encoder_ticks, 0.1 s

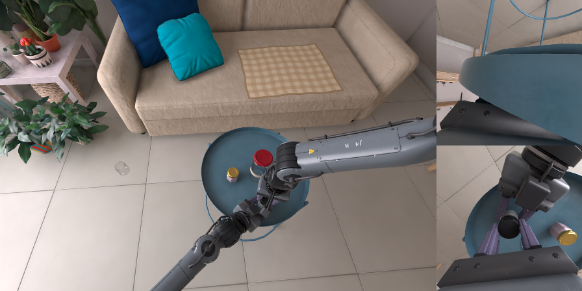R joints 105 27 -142 108 -44 0 -172, 428 -201 588, 0 0 -100, 38 92 0, 42. L joints 9 3 -54 81 -7 -18 9, 428 -200 531, 50 -76 -43, 84 55 0, 44. Torso joints 181. Base. Head -6 58. Camera 228 -7 1300, 52 -5 -85, -10 -100 0
3240,2355,437,3280,1552,2045,88,42,2149,2086,1437,2972,1964,1841,2152,44,181,0,0,2048,1983,2712

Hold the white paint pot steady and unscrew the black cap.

3239,2354,437,3279,1551,2046,89,34,2149,2087,1438,2973,1965,1842,2153,34,181,0,0,2048,1984,2712
